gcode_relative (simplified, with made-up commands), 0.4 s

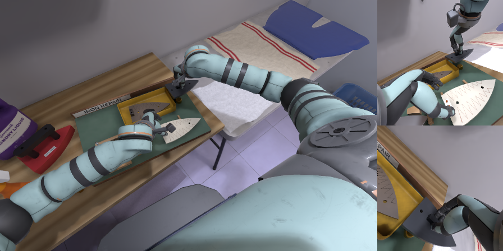R 540 -268 88, 0 0 -100, 100 -2 0, 9, tips 13 27 105, 18 47 105, 3 49 105. L 401 -123 84, -1 -45 -89, -100 3 0, 51, tips 12 -8 104, 18 -71 106, 3 -71 106. Base. Camera 88 -37 620, 43 -27 -86, -49 -87 3

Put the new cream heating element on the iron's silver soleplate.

T1 G91 G1 X0.0 Y0.0 Z0.0 A0.0 B0.0 C0.0 S0.0
T2 G91 G1 X-1.6 Y-0.6 Z-0.1 A0.0 B0.0 C0.0 S50.8
